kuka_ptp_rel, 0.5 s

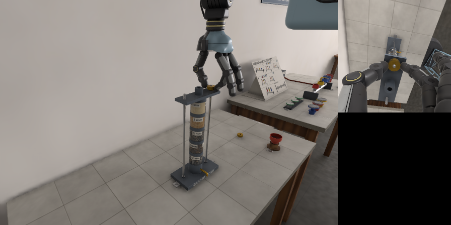R joints -15 51 -34 118 -121 -30 -81, 604 -124 373, 0 0 -100, -96 -29 0, 26, tips 0 -27 176, 30 95 176, 0 23 178, -30 95 176. Torso joints 889. Base. Camera 107 344 568, 79 -46 -42, -51 -86 -2

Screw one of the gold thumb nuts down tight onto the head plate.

PTP_REL {A1 0.09, A2 0.06, A3 0.03, A4 -0.04, A5 0.02, A6 0.01, A7 -0.07}
GRIP(45.1)
SET_thumb({thumb_x 0.0, thumb_y -11.3, thumb_z 0.0})
SET_index({index_x 0.0, index_y 20.1, index_z -11.0})
SET_middle({middle_x 0.0, middle_y 9.3, middle_z 0.9})
SET_ring({ring_x 0.0, ring_y 19.9, ring_z -11.3})
